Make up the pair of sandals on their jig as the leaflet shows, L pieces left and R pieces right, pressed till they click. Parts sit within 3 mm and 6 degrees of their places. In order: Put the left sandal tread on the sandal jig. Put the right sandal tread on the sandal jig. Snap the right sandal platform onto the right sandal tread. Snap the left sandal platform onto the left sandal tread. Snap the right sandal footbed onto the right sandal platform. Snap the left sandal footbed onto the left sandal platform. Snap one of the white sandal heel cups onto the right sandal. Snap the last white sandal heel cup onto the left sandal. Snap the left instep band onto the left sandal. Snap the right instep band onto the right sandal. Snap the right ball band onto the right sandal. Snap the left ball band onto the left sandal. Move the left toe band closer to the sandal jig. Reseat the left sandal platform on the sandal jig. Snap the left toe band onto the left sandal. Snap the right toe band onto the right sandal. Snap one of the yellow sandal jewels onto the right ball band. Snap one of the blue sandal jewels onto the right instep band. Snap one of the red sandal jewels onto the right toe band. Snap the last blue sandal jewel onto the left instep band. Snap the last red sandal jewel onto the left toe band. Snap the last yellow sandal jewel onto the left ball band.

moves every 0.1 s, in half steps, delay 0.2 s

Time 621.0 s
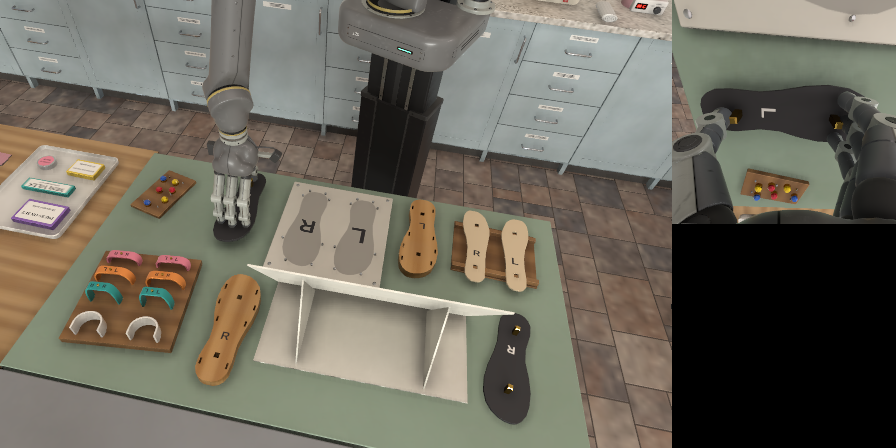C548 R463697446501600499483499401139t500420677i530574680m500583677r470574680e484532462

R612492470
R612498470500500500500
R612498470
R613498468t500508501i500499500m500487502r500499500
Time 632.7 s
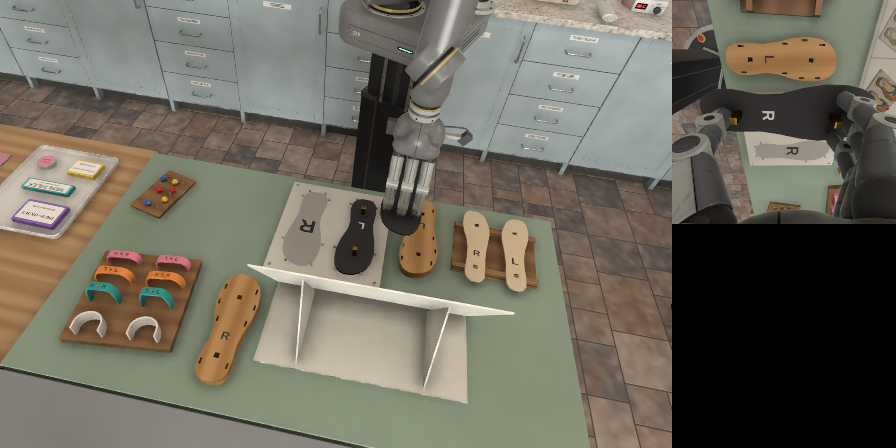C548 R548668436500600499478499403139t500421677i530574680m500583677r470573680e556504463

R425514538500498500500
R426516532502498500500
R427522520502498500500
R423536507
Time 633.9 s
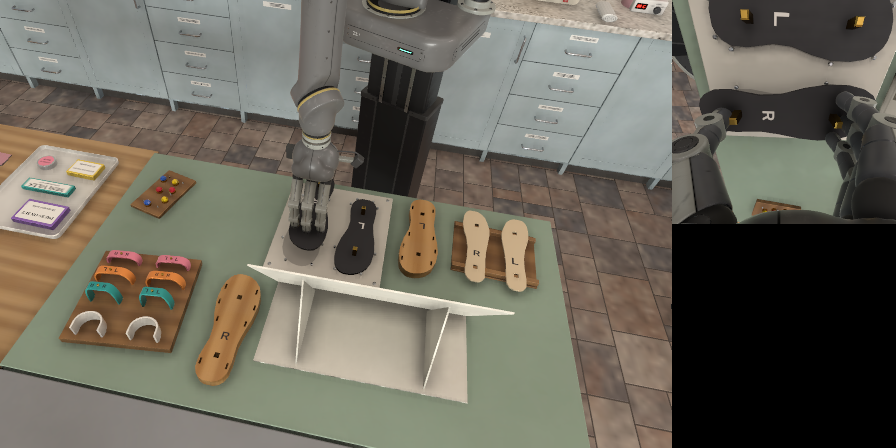C548 R500695437500600501481501402139t500421676i530573680m500583677r470572680e507529447

hold
R500498500t500507502
hold
R500500500
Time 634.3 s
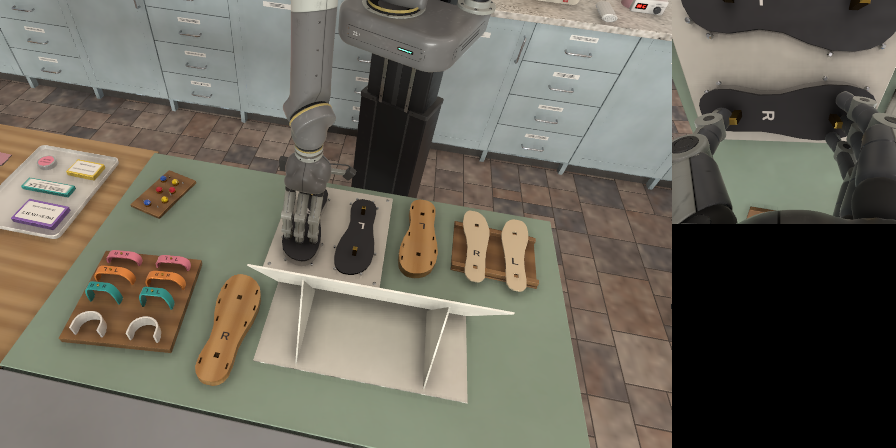C548 R498698436500600500481500402139t500421676i530573680m500583677r470572680e505531446

R502506500498500502500
R502510498
R500512500
R500512500
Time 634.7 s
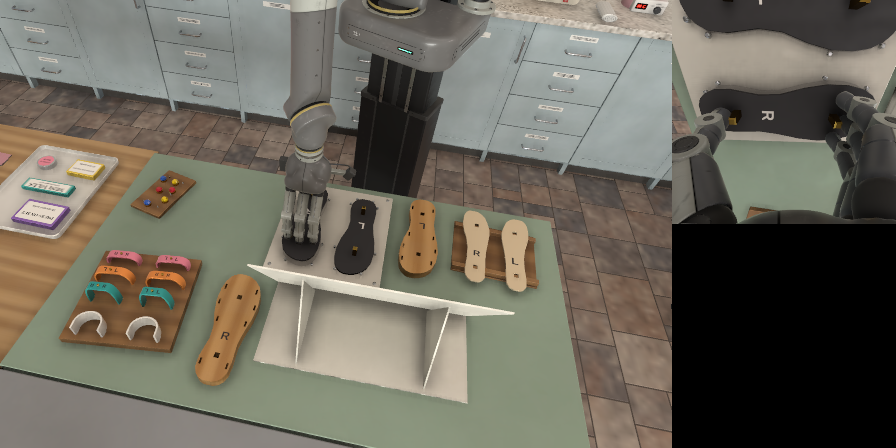C548 R499699436499600499481499402139t500420676i530573680m500582677r470572680e504532446

R502514500
R500512500
hold
R502502500498500500500
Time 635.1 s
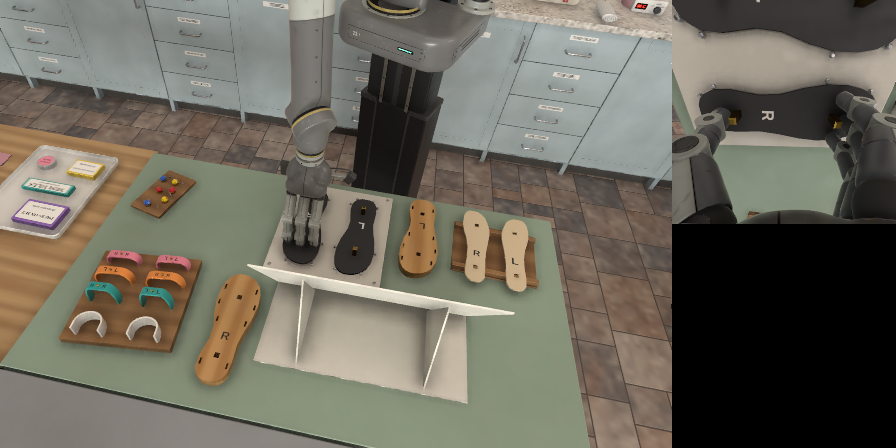C548 R499702436499600499481499402139t500420676i530573680m500582677r470572680e503534445

hold
hold
Rt500506501m500491502
Rt500502501m500497501
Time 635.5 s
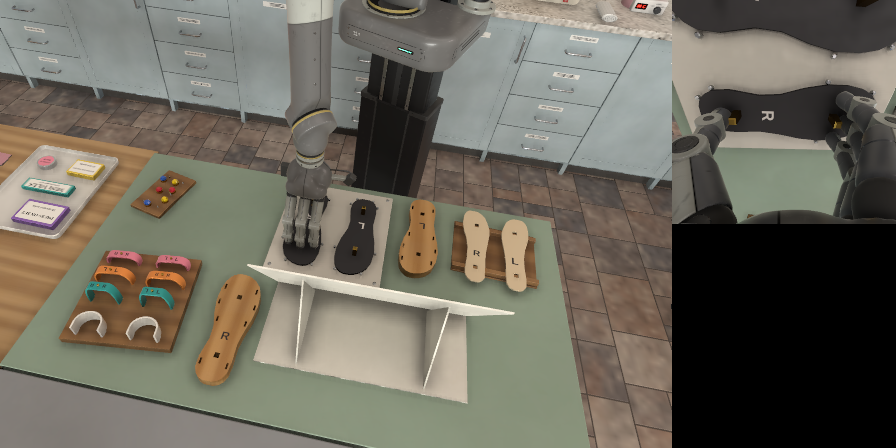C548 R499703436500600499481498402139t500420676i530573680m500582677r470572680e502535446

Rt500499500i500501500m500501500r500501500
Rt500498500i500503500m500502500r500503500
Rt500497500i500504500m500503500r500504500
Rt500495500i500505500m500504500r500506500
Rt500492500i500510499m500506500r500511499
Ri500510499m500502501r500510499
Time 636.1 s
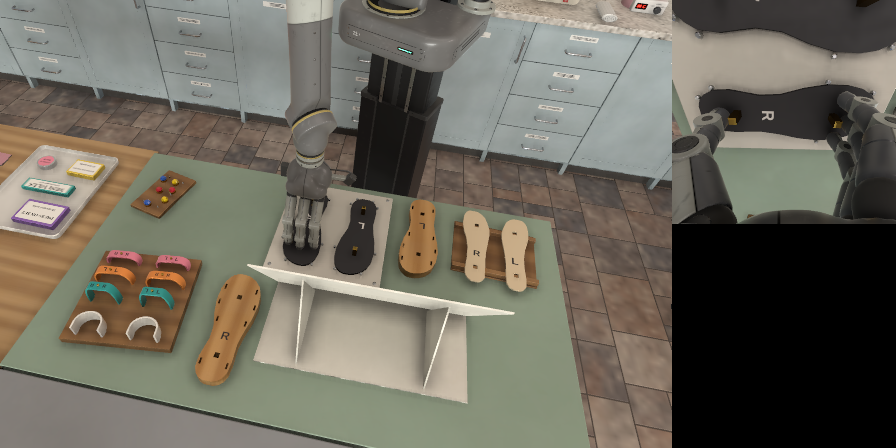C548 R499703436499600498481498402146t500417676i530576680m500586677r470576680e501535446

Ri500508499r500508499
Ri500504499
hold
hold
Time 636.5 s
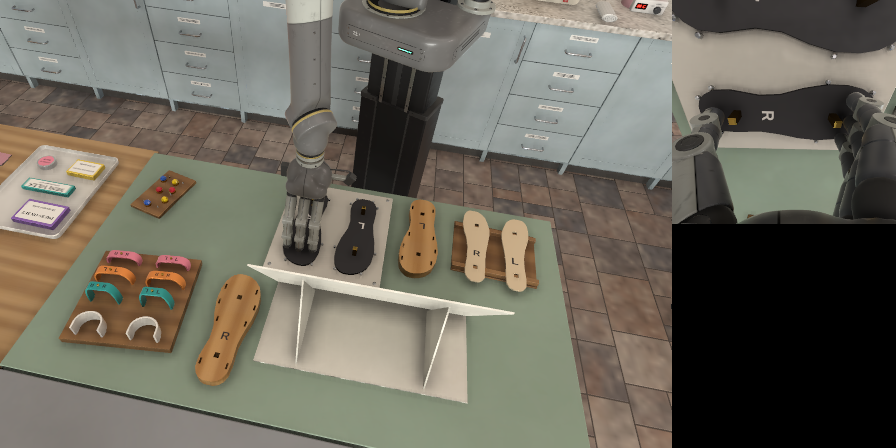C548 R499703436499600498481498402152t500410676i530587679m500589678r470587679e501535446

R500496500
R500484500
R500472500
R500470500
R500476500
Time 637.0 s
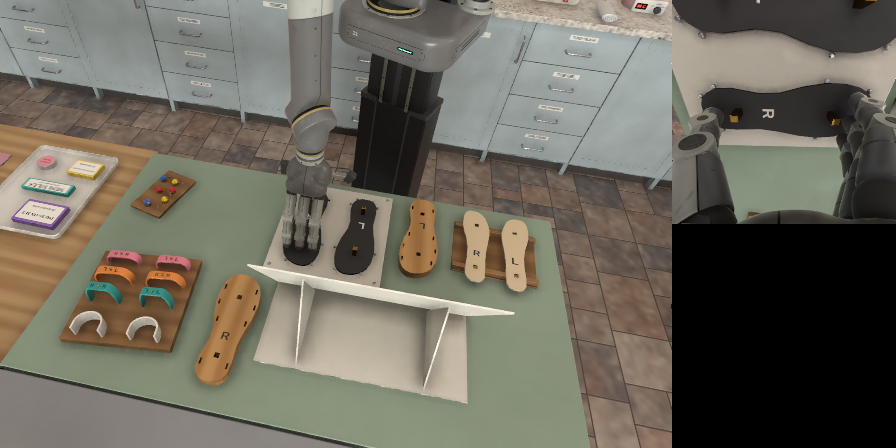C548 R499700436499600498481498402152t500409676i530588678m500589678r470588678e502533446

R500486500
hold
hold
R498498502i500499500m500499500
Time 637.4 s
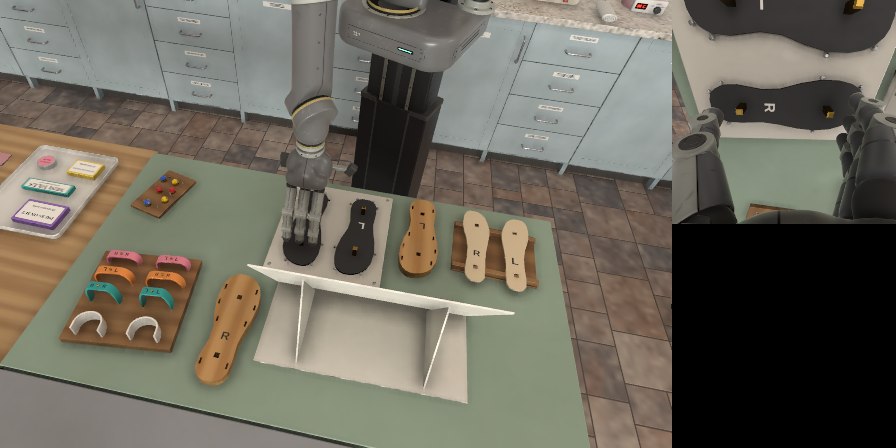C548 R499696436499600498481498402152t500409676i530588678m500589678r470588678e505529448

R486492518t500509500i500491500m500491500r500492500
R474484537t500512500i500488500m500488500r500489500
R459472561t500511500i500489500m500489500r500490500
R444464574500498500500t500508499i500489499m500489499r500490499
R430460553500486500500t500507500i500489500m500489500r500490500
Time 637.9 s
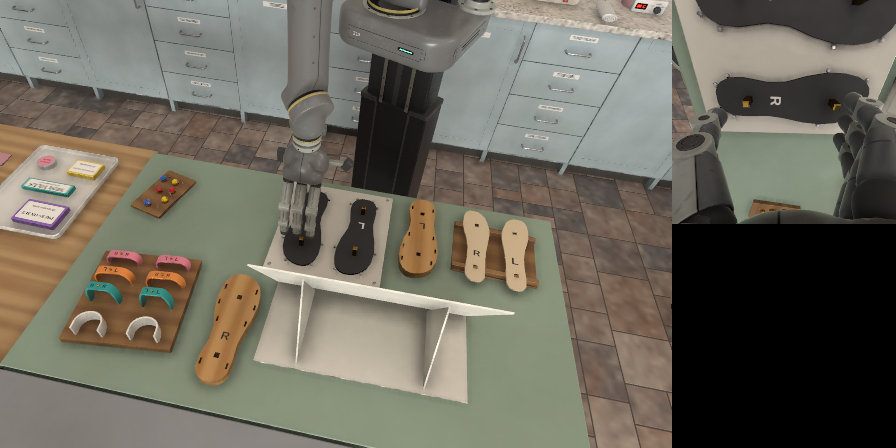C548 R495693442499600498481498402136t500419677i530578679m500578678r470579679e499525455

R420464520502470500500t500506500i500489500m500489500r500490500
R423476466502456500500t500507500i500495500m500494500r500496500
R431490418502448500500t500507500i500496500m500496500r500496500
R442498396502446500500t500508500m500498500r500496500e512528462
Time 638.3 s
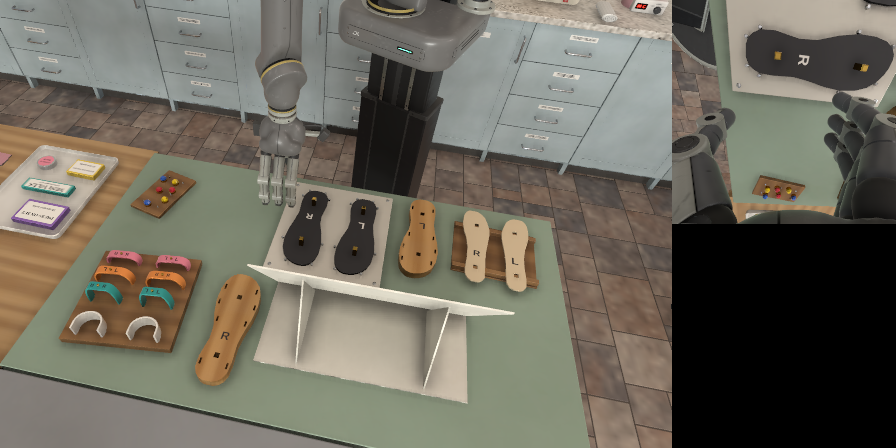C548 R479685451499600498497498400116t500426677i530565678m500565678r470567679e494519465

R449502391502448500500t500502499e507534458
R455502391500450500500t500503499e499538463
R456502389500450500500t500498500r500501500e490544469
R456502389500448502500t500503500i500498500m500497500r500499500e485548472
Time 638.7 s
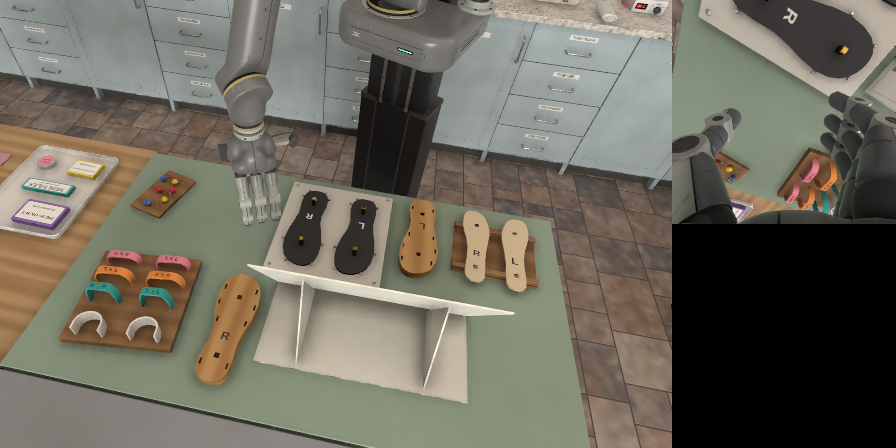C548 R466684428500600499538499407107t500433676i530563678m500563678r470564678e495527456

R455502391500448502500i500500499m500499500e483552472
R457504391498450500500t500505500i500498500m500498500e481560474
R458504389498450500500t500501500i500501500m500501500
R460506390498450502500
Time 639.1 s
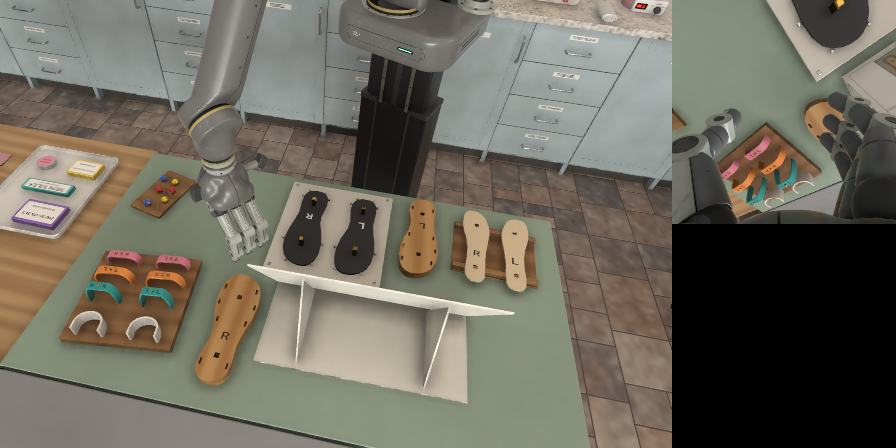C548 R456685403501600500571500430104t500434676i530562678m500562678r470563678e491539450

R465506393498452502500
R478510399498456502500
R488514408498460502500
R508522420498466502500
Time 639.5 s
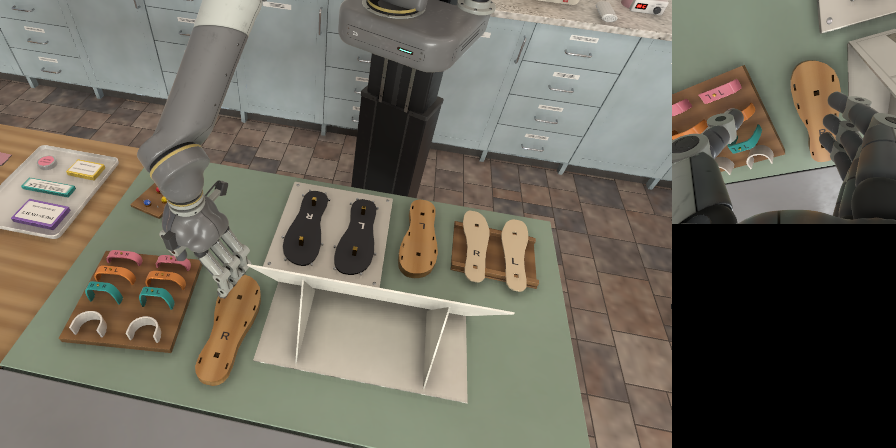C548 R448686382501600501591499458104t500435676i530562678m500562678r470563678e488553445

R543536441498480502500
R560546465497492504500
R548542483
R524530495
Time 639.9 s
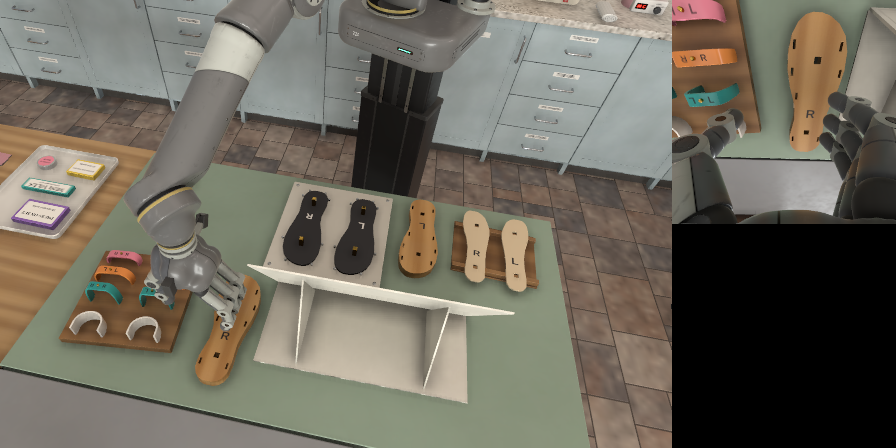C548 R453693364501600501598499482104t500435676i530562678m500562678r470563678e492572437

R506516499
R502504500
hold
hold
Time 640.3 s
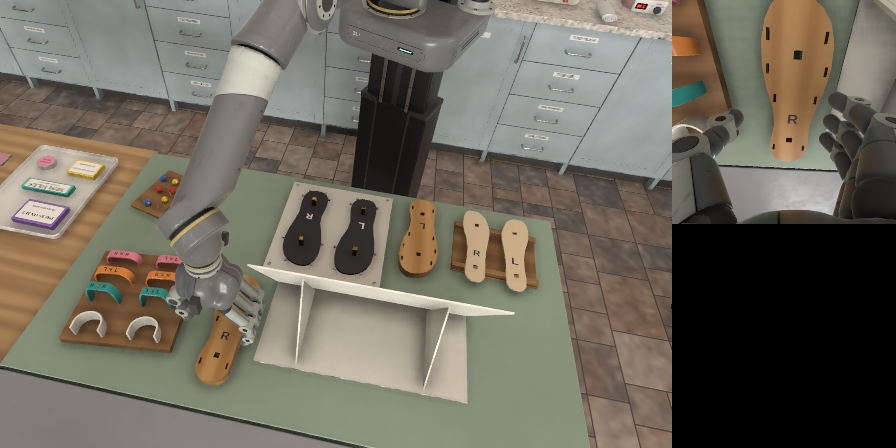C548 R458699362500600500598500483104t500435676i530562678m500562678r470563678e494574436

hold
R500520500500502498500
R502540500
R502546500
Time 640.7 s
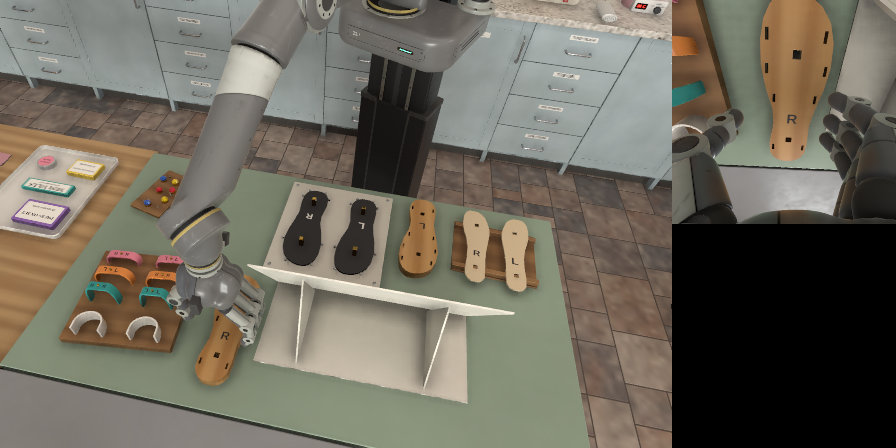C548 R458699362500600500598500482104t500435676i530562678m500562678r470563678e494576436

R500534498
R500518500500500500500
hold
hold
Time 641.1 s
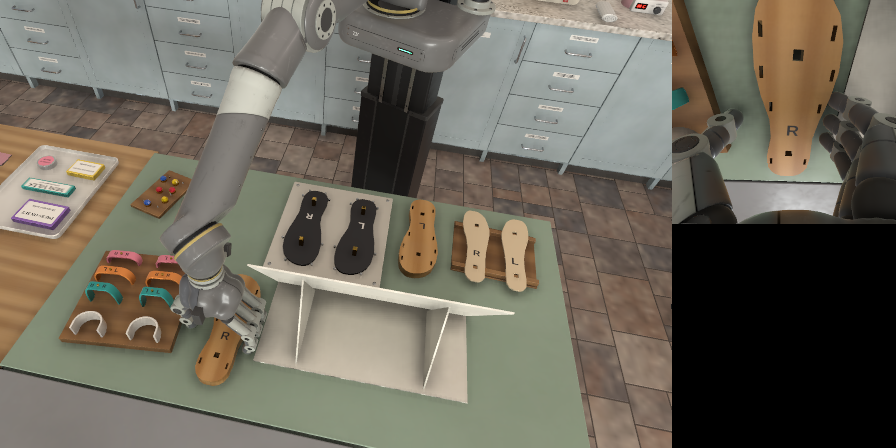C548 R458708362501600500598499482104t500435676i530562678m500562678r470563678e494583436

Rt500504500i500496500m500496500r500497500
Rt500505500i500495500m500495500r500496500
R502500502i500495500m500495500
Ri500501500m500495500r500496500
Rt500502500i500502500m500495500r500496500
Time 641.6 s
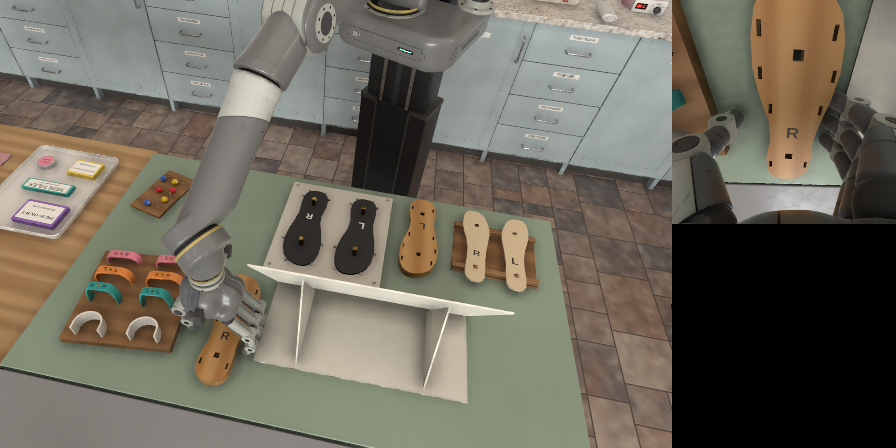C548 R458708362501600500598499482097t500438676i530560678m500559678r470561678e494583436

Rt500502500m500495500r500496500
Rt500503500m500495500r500495500
Rt500503500m500495500r500495500
Rt500503500m500499500r500495500
